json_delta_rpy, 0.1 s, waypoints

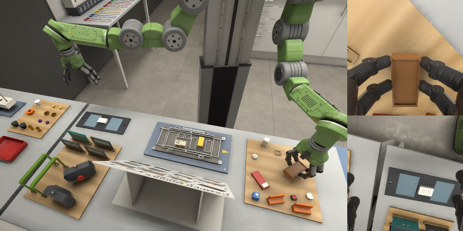R 79 -751 202, 0 0 -100, 0 100 0, 126, tips 18 -74 147, 18 74 147, -18 74 147, -18 -74 147. L 502 191 58, 0 0 -100, 90 43 0, 33, tips 18 25 146, 18 -24 146, -18 -24 146, -18 26 146. Base. Camera 852 -251 776, -67 -5 -74, 0 100 -6

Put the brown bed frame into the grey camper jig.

{"right": {"position": {"x": 0.1, "y": 0.2, "z": 0.3}, "rotation": {"roll": -0.1, "pitch": -0.1, "yaw": 0.0}, "index": {"index_x": 0.0, "index_y": -0.1, "index_z": 0.0}, "middle": {"middle_x": 0.0, "middle_y": -0.1, "middle_z": 0.0}}, "left": {"position": {"x": -12.3, "y": -35.1, "z": 41.1}, "rotation": {"roll": 0.1, "pitch": 0.2, "yaw": 0.1}, "grip": 0.15, "thumb": {"thumb_x": 0.0, "thumb_y": -9.5, "thumb_z": -2.8}, "index": {"index_x": 0.0, "index_y": 12.8, "index_z": -3.7}, "middle": {"middle_x": 0.0, "middle_y": 12.9, "middle_z": -4.1}, "ring": {"ring_x": 0.0, "ring_y": -13.5, "ring_z": -3.7}}, "base": {"forward": 0.6, "left": -0.1, "turn_left": 0.0}}
